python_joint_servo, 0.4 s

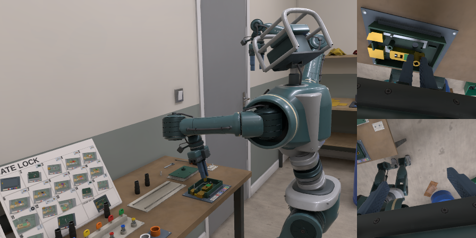R joints 7 139 21 91 -37 109 -163, 311 -357 505, 0 0 -100, 0 -100 0, 110. L joints 88 26 -105 98 100 -79 69, 387 80 60, -26 0 -97, -1 -100 0, 13. Torso joints 439. Base. Camera -288 1181 595, 58 -79 -21, -81 -58 -5
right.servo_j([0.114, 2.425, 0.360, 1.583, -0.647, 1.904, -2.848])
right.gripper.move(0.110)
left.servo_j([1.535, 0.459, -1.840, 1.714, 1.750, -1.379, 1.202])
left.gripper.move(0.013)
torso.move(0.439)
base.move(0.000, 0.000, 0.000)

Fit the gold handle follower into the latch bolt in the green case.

right.servo_j([0.113, 2.426, 0.360, 1.581, -0.647, 1.905, -2.848])
left.servo_j([1.519, 0.474, -1.858, 1.711, 1.736, -1.355, 1.199])
left.gripper.move(0.009)
